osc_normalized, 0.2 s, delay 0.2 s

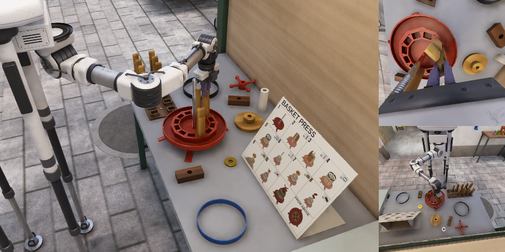R 769 -52 937, 0 0 -100, 87 50 0, 11. Base. Camera 292 -1204 1798, 25 72 -64, 94 -34 -1

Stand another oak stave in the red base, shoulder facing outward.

[0.000, 0.000, 0.000, 0.000, 0.000, 0.000, 0.50, 0.000, 0.000, 0.000]
